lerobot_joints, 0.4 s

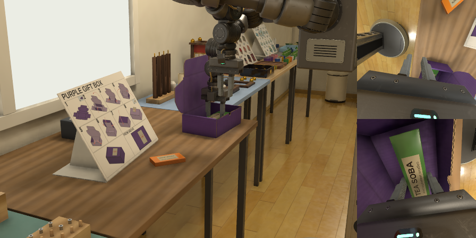R joints 89 -7 -127 77 -54 7 87, 511 -8 51, -1 0 -100, -100 1 1, 52. L joints 106 32 -112 140 -71 -1 105, 366 216 212, 0 0 -100, 100 -1 0, 25. Torso joints 768. Base. Camera -255 1600 546, 49 -83 -27, -86 -51 0
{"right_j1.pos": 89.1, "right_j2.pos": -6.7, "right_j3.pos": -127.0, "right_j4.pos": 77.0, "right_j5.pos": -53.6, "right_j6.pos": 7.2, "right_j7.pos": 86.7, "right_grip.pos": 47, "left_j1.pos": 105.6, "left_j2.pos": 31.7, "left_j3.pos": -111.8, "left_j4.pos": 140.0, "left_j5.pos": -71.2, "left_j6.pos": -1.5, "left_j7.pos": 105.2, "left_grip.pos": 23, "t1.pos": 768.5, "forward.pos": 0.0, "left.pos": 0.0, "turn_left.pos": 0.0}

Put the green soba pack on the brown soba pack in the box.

{"right_j1.pos": 86.7, "right_j2.pos": -7.2, "right_j3.pos": -127.8, "right_j4.pos": 74.8, "right_j5.pos": -52.9, "right_j6.pos": 5.8, "right_j7.pos": 85.9, "right_grip.pos": 61, "left_j1.pos": 105.4, "left_j2.pos": 31.7, "left_j3.pos": -111.9, "left_j4.pos": 139.8, "left_j5.pos": -71.2, "left_j6.pos": -1.6, "left_j7.pos": 105.0, "left_grip.pos": 23, "t1.pos": 769.4, "forward.pos": 0.0, "left.pos": 0.0, "turn_left.pos": 0.0}
